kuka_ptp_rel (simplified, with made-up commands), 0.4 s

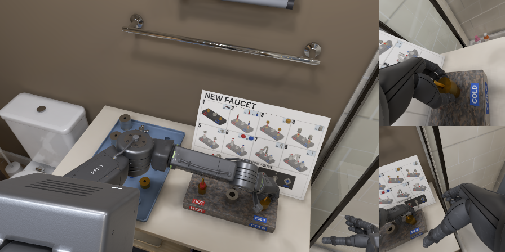R joints 10 76 0 123 79 -54 76, 487 -276 262, 16 74 -65, 92 -35 -18, 81, tips 13 -10 103, 18 89 104, 3 90 105, -11 90 102, -24 88 86. L joints 76 9 -93 76 51 -53 45, 575 -96 80, 1 0 -100, -83 56 -1, 28, tips 16 -16 104, 22 -58 105, 5 -57 106, -8 -35 47, -18 -35 43. Torso joints 760. Base. Camera 69 -142 885, 58 38 -72, 56 -83 1

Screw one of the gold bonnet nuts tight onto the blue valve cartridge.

L: PTP_REL {A1 0.76, A2 0.53, A3 -0.33, A4 -3.85, A5 15.14, A6 6.08, A7 -24.42}
L: GRIP(13.2)
L: SET_index({index_x -0.3, index_y 0.0, index_z 0.9})
L: SET_ring({ring_x -0.1, ring_y -1.1, ring_z 0.0})
